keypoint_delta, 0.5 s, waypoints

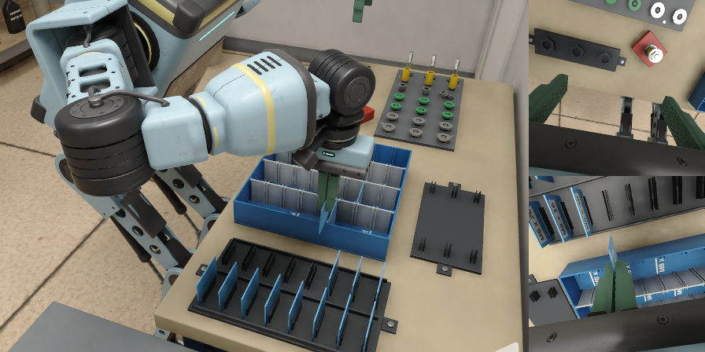R 100 510 612, -1 100 0, -94 -1 35, 1. L 229 386 1161, -1 100 1, -34 0 -94, 110. Base. Camera 631, 0 60 80, 100 0 0

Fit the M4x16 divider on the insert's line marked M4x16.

R566500677498501502507501499 L500500500 B500500500
